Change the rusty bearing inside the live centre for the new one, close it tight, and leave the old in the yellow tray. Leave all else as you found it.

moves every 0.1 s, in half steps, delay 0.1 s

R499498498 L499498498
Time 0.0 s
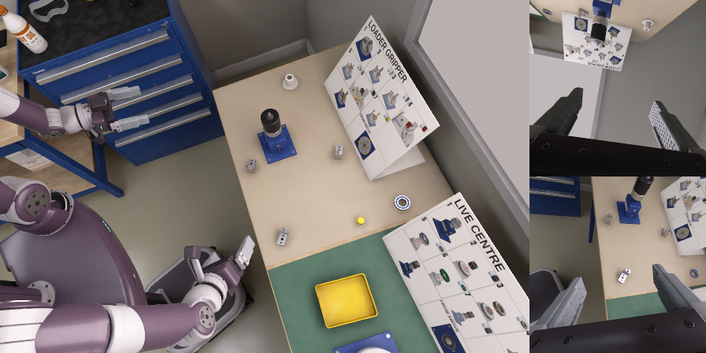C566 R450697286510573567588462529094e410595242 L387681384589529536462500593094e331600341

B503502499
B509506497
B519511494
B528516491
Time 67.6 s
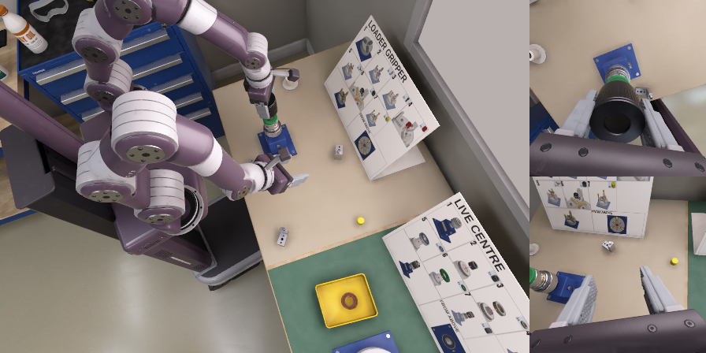C566 R490708341554573541561500421062e440599314 L470709392500600500477500403058e419605392

L496540501
L496548501
L498544501
L498542501
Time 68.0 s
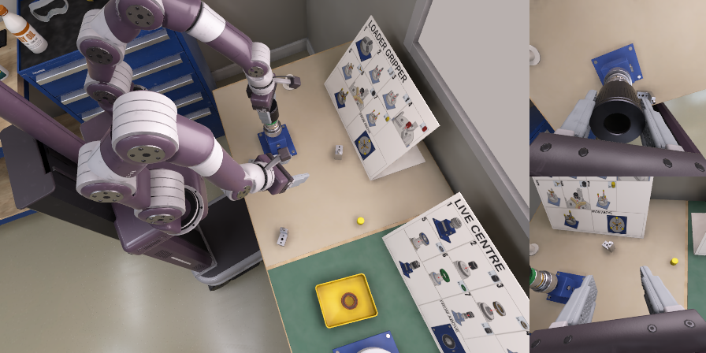C566 R490709341554573541561500421062e440599314 L470717392500600500477500403058e423608392

L496542499
L496538499
L496532501
L496526501
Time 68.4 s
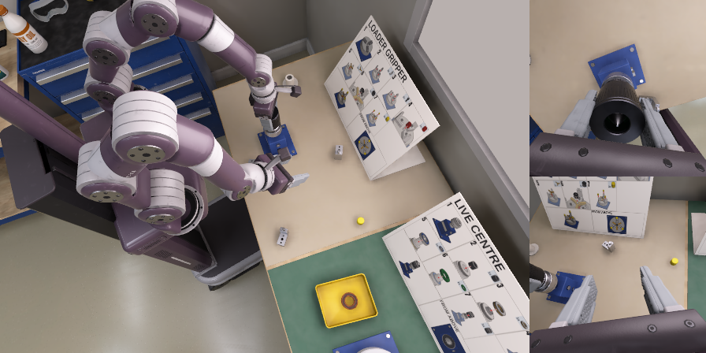C566 R490708341554573541561500421062e440599314 L470727392500600500477500403058e428614392

L498520501
L498510501
hold
hold
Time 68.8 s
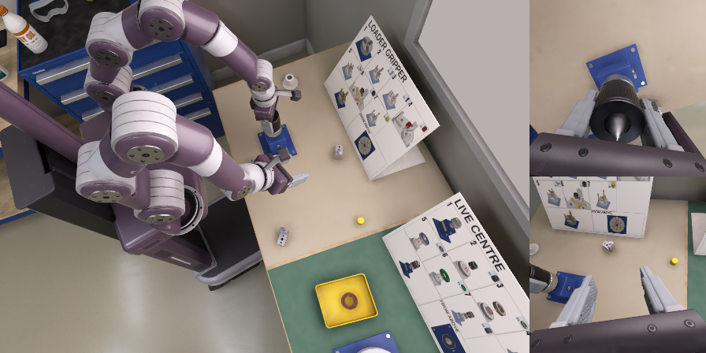C566 R490708341554573541561500421062e440599314 L470730392500600500477500403058e430617392

L498498501500546500500
L498498501500592500500
L498498501498610501500
L498498501498612501500
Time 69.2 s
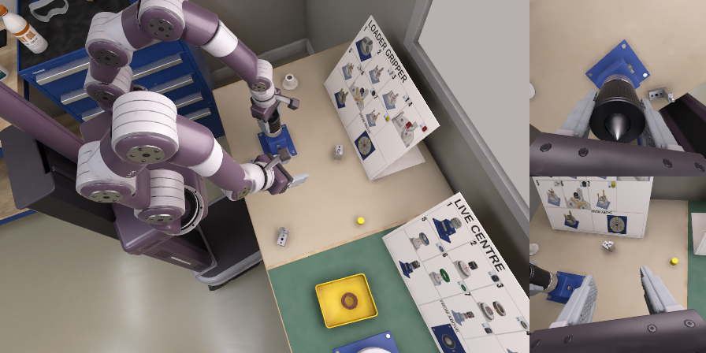C566 R490709341554573541561500421062e440599314 L470731392500600500439500421058e430617392

L498498501498614501500
L499498502499616502500
L501498502501614502500
L501498502501614502500
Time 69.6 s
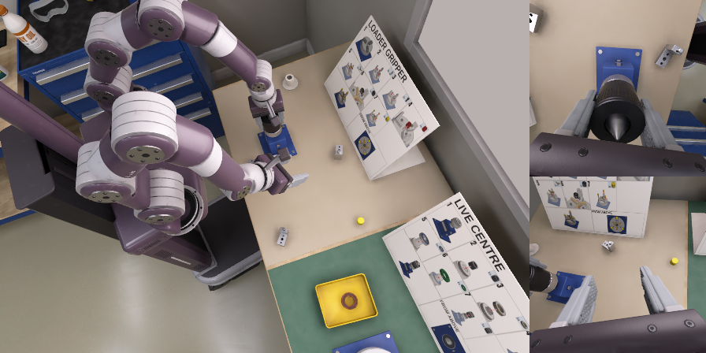C566 R490708341554573541561500421062e440599314 L470731392501600500400501492058e430617392

L501498502501614502500
L501498502501614502500
L501498502501612502500
L501498502501612502500
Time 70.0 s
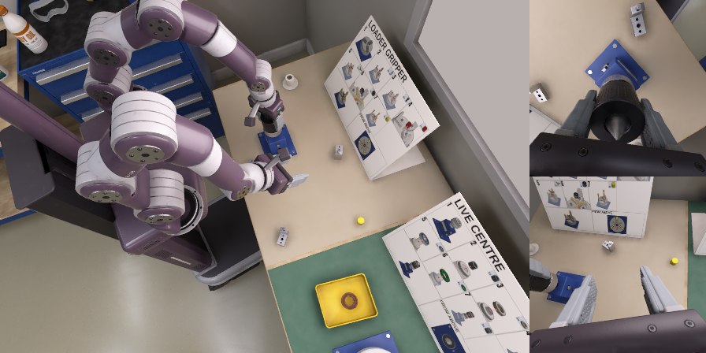C566 R489708341554573541561500421062e440599314 L469731392501600500427501569058e430617392

L502498501501614502500
L502498501501614502500
L502500499500614500500
L502500499500614500500
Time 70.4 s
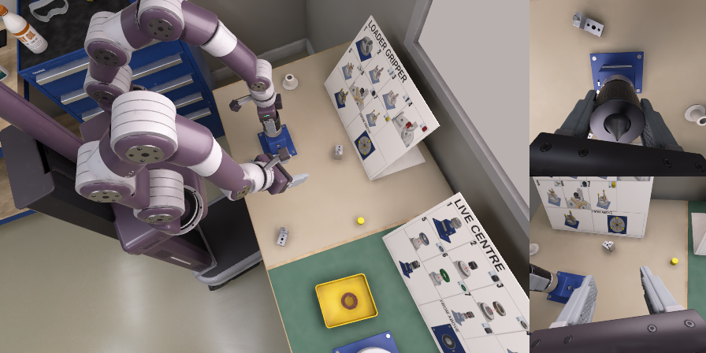C566 R489708341554573541561500421062e440599314 L469731392500600500502500600058e430617392

L502500499500614500500
L502498499500614500500
L502500499500614500500
L501500498500614500500
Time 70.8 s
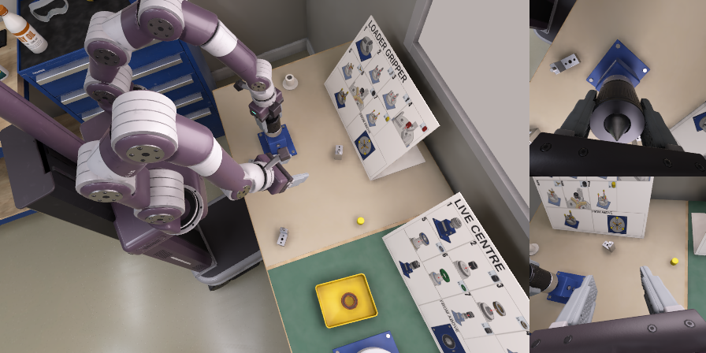C566 R490708341554573541561500421062e440599314 L470731392500600500575500566058e430617392

L501500498500614500500
L499500498500614500500
L499498498501612502500
L499500498501614502500
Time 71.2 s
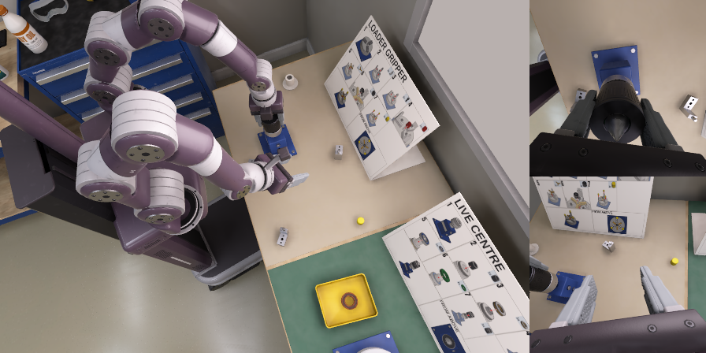C566 R490708341554573541561500421062e440599314 L470731392501600500599499488058e430617392

L499500498501614502500
L499498498501614502500
L498498499501614502500
L498498499501606502500
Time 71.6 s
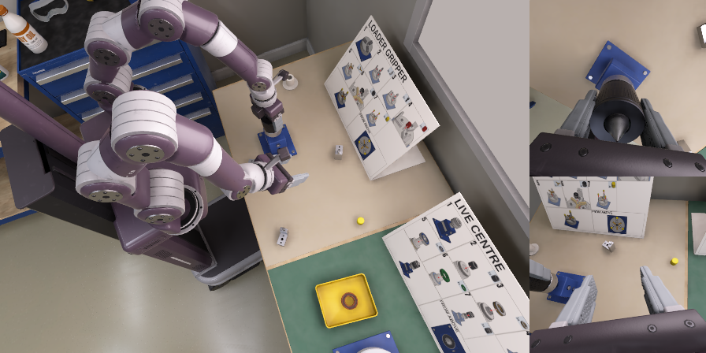C566 R490708341554573541561500421062e440599314 L470731392501600500558500419058e430617392

L498498499501566502500
L498498501500524500500
hold
hold
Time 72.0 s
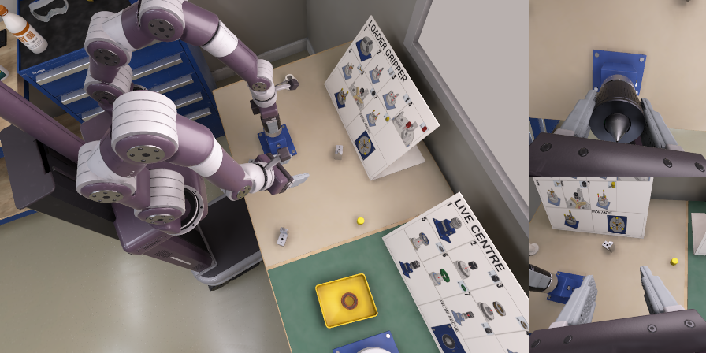C566 R490708341554573541561500421062e440599314 L470731392500600500521500402058e430617392

L498500501500500500510
hold
hold
hold
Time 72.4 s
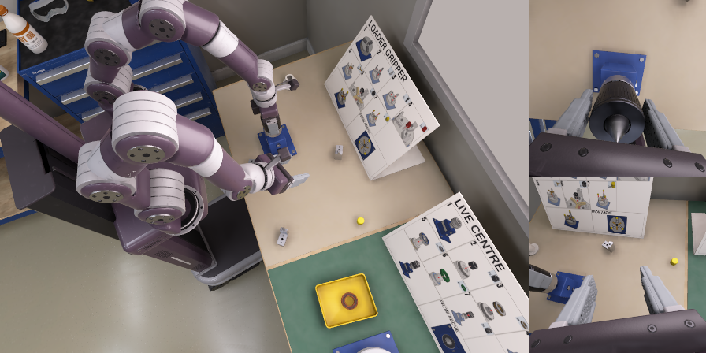C566 R490709341554573541561500421062e440599314 L470731392500600500521500402068e430618392

L496500499500492500500
L496500499500456500500
L498498501500418500500
L498498501500400500500
L498498501500398500500
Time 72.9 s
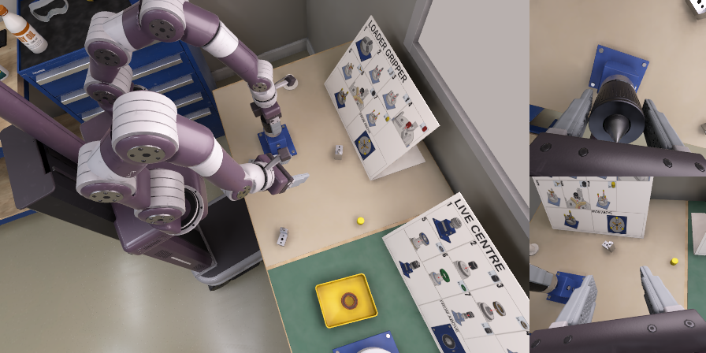C566 R490709341554573541561500421062e440599314 L470731392500600500550500413068e430618392

L498498501502396499500
L498498501502396499500
L496498499500396500500
L496498501500396500500
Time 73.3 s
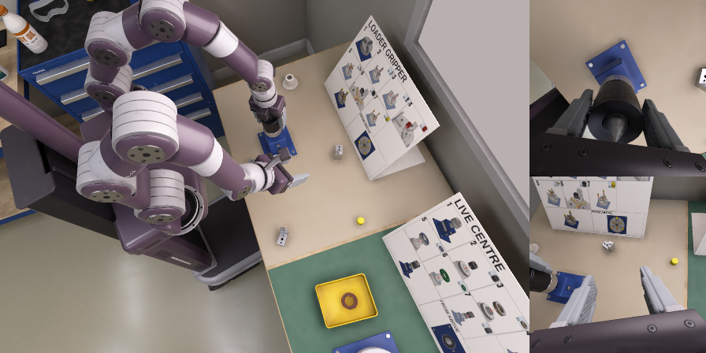C566 R490709341554573541561500421062e440599314 L470731392500600500596500471068e430618392

L496498501500396500500
L498498501500396500500
L498498499500396500500
L498498499502396499500
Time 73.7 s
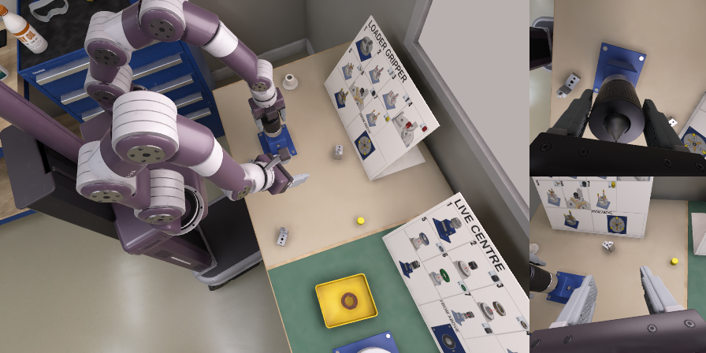C566 R490709341554573541561500421062e440599314 L470731392500600500589500546068e430618392

L498498501502396499500
L498498501500396500500
L498498501500396500500
L498498499500396500500
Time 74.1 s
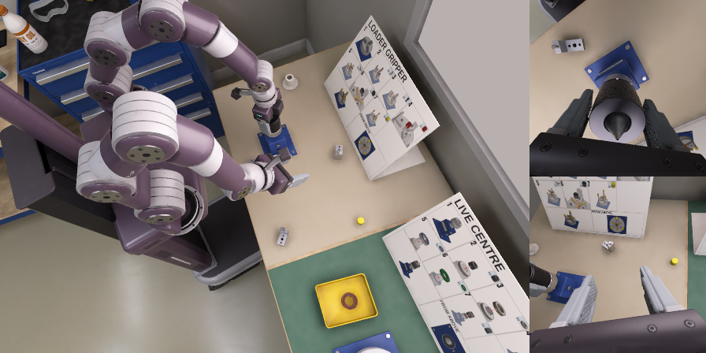C566 R490708341554573541561500421062e440599314 L470731392500600500532500595068e430618392

L498498499500396500500
L498498501500396500500
L496498501500396500500
L496498501502394499500
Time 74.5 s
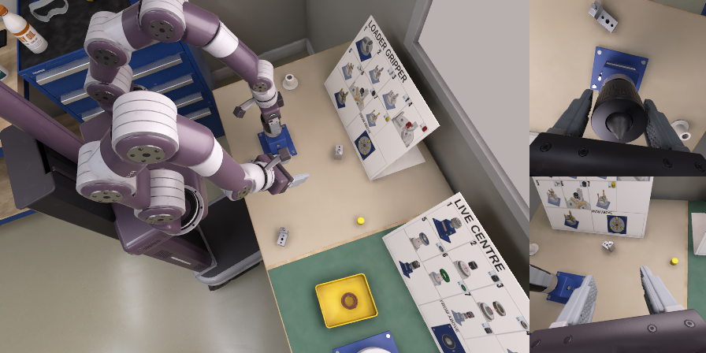C566 R490709341554573541561500421062e440599314 L470731392500600500458500591068e430618392

L498498501502394499500
L498498499499396498500
L498500499499396498500
L498500501500404500500
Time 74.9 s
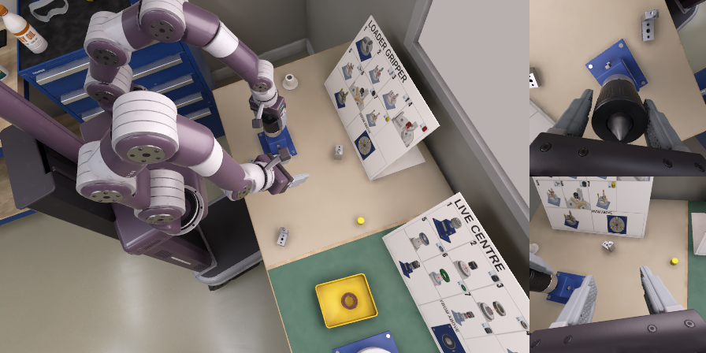C566 R490709341554573541561500421062e440599314 L470731392500600500406500535068e430618392

L498498501500440500500
L498498501500478500500
hold
L496498501502500499460
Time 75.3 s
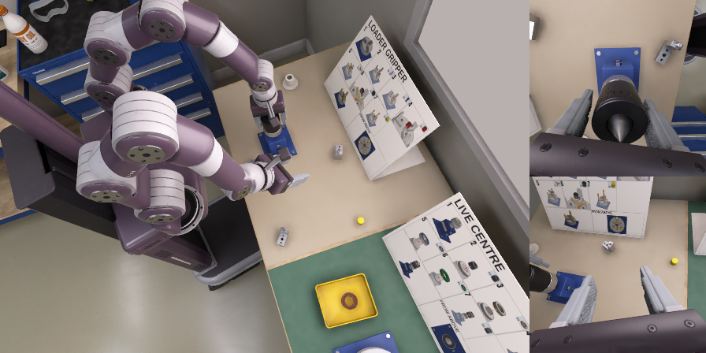C566 R490709341554573541561500421062e440599314 L470731392500600500401500489068e430618392

L496498501502500499460
L502496499499500498460
L502496499499500498490
L502496499499508498490
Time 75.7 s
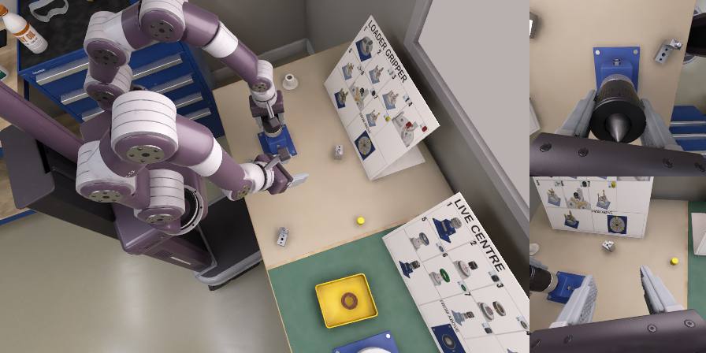C566 R490708341554573541561500421062e440599314 L470731392499600500401499489057e430618392

L500498500499548498490
L500498500499590498500
L500498500498610499500
L500498500498612499500
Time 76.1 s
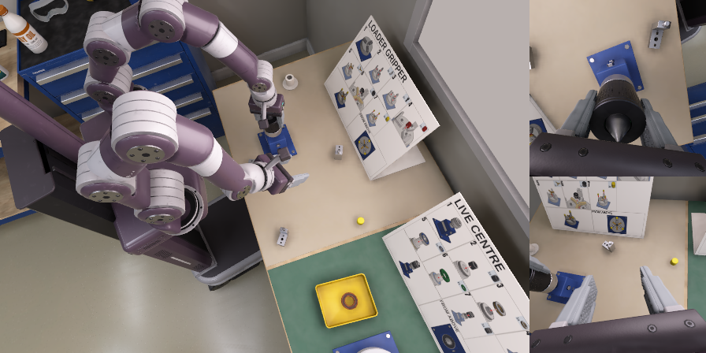C566 R490708341554573541561500421062e440599314 L470731392500600500405500532057e430618392

L500498500498614501500
L500498500498614501500
L500498500498614501500
Re498500501 L500498500498614501500e506494500
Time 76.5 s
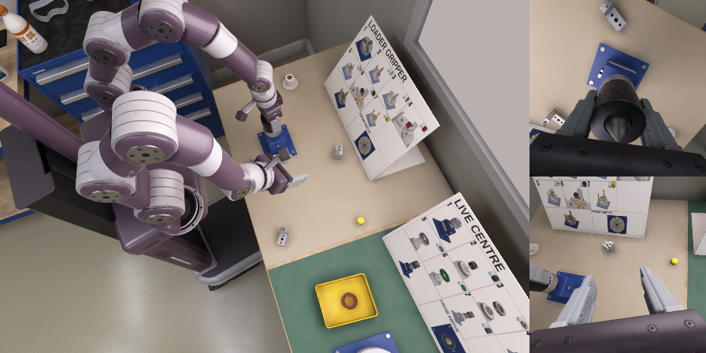C566 R490708341554573541561500421062e440599314 L470731392500600501460499592057e430618392

L500498500498614501500
L500498500498614501500
L500498500498614501500
L500498500499614502500
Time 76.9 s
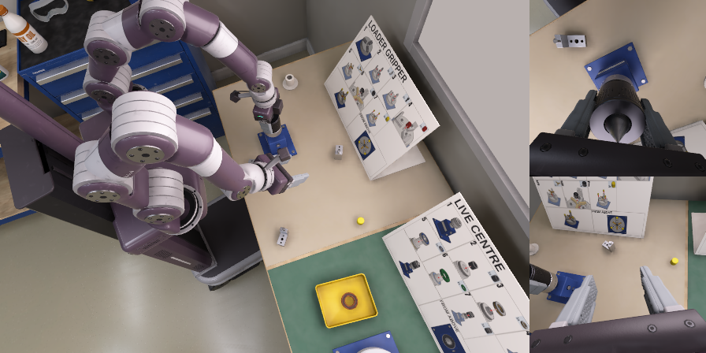C566 R489709341554573541561500421062e440600314 L470731392501600501541499591057e430617392

L500498500499614502500
L500498500499614502500
L500498500499614502500
L500498500499614502500
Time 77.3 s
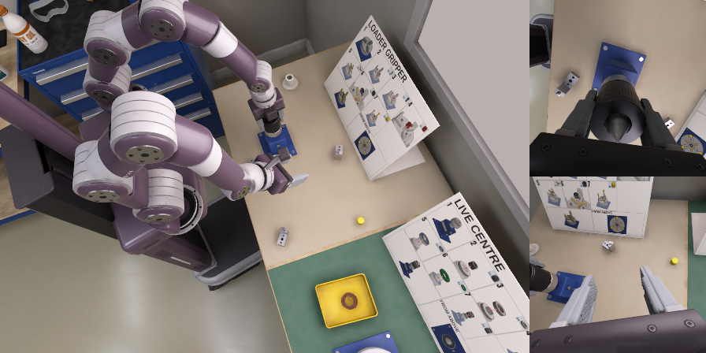C566 R489708341554573541561500421062e440600314 L470731392501600500595499530057e430617392

L500498500499614502500
L500498500501614502500
L500498500501612502500
L500498500501612502500
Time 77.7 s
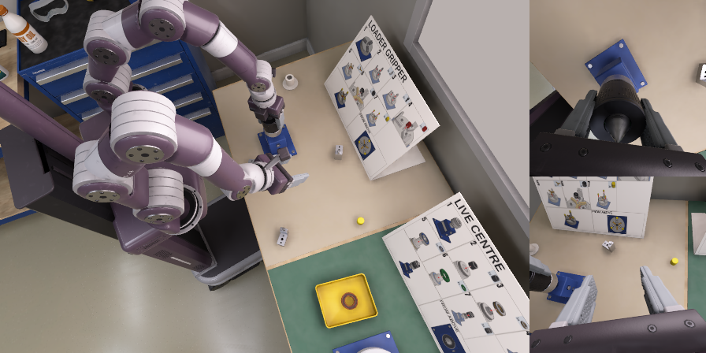C566 R489708341554573541561500421062e440600314 L470731392501600500586499449057e430617392

L500498500501614502500
L500498500501606502500
L500498500502568501500
L500496500502526501500
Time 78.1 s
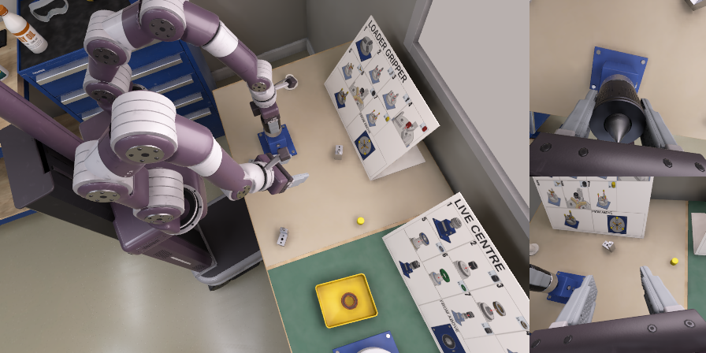C566 R490708341554573541561500421062e440600314 L470732392501600499526499404057e430618392

hold
hold
L500496500502498501511
hold
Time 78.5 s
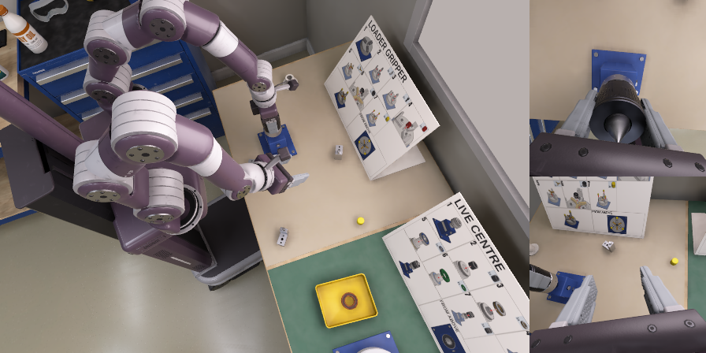C566 R490708341554573541561500421062e440600314 L470731392500600499521499402062e430618392

L498500501501492502500
L496500501500458500500
L496498501502418499500
L496498501502398499500
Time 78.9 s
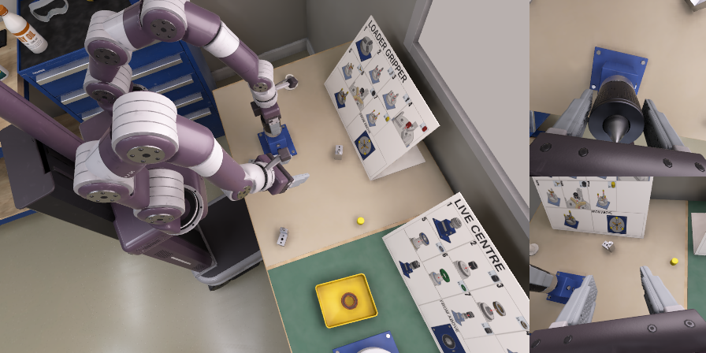C566 R490709341554573541561500421062e440600314 L470731392500600500541500409068e430618392

L498498501500396500500
L498498501500396500500
L496498501500396500500
L496498501502394499500
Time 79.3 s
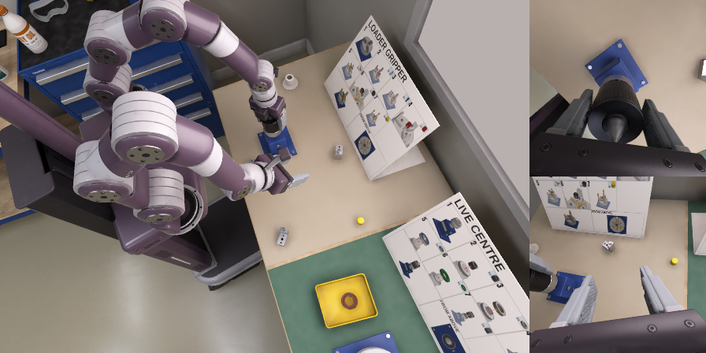C566 R490709341554573541561500421062e440600314 L470731392500600500593500463068e430618392

L496498501502394499500
L498498499500396500500
L498500499500396500500
L498500501500396500500
